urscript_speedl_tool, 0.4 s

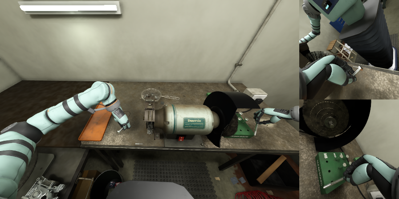R 548 424 288, 0 100 3, -49 -2 87, 0, tips 12 35 103, 17 41 104, 3 50 107. L -131 440 271, -6 100 7, -82 -9 57, 3, tips 13 -31 105, 19 -46 105, 4 -47 105. Base. Head 2 40. Camera 551, 0 68 73, 100 0 0

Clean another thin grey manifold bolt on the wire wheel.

speedl(in_tool([0.001, 0.000, 0.000, 0.00, 0.00, 0.00]), a=5) # right
rq_move(255) # right
set_thumb([0.000, 0.000, 0.000]) # right
set_index([0.000, 0.000, 0.000]) # right
set_middle([0.000, 0.000, 0.000]) # right
speedl(in_tool([-0.001, 0.010, 0.001, 0.09, 0.06, -0.12]), a=5) # left
rq_move(255) # left
set_thumb([0.000, 0.000, 0.000]) # left
set_index([0.000, 0.000, 0.000]) # left
set_middle([0.000, 0.000, 0.000]) # left
set_base([0.000, 0.000, 0.000])
set_head([0.00, 0.00])
